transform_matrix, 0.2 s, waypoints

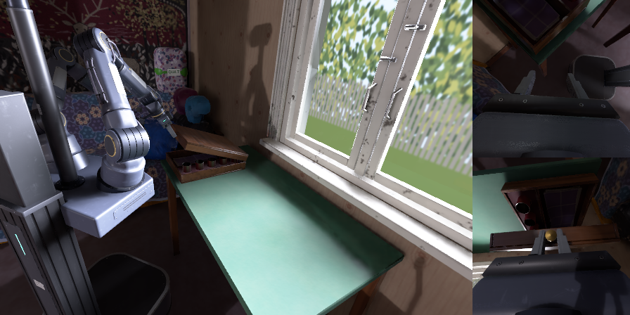R 462 -94 216, 37 -30 -88, 63 78 0, 22. L 484 120 134, 1 -57 -82, -100 -2 0, 64. Base. Camera -489 -783 669, 84 30 -45, 36 -93 6
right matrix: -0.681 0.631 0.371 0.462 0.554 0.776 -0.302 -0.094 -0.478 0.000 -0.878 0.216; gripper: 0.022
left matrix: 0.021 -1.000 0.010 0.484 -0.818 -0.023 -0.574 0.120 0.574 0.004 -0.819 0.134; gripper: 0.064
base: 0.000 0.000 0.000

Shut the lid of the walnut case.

right matrix: -0.673 0.631 0.385 0.451 0.545 0.776 -0.318 -0.085 -0.500 -0.004 -0.866 0.184; gripper: 0.000
left matrix: 0.020 -1.000 0.011 0.483 -0.817 -0.023 -0.577 0.120 0.577 0.003 -0.817 0.134
base: -0.001 0.000 0.000
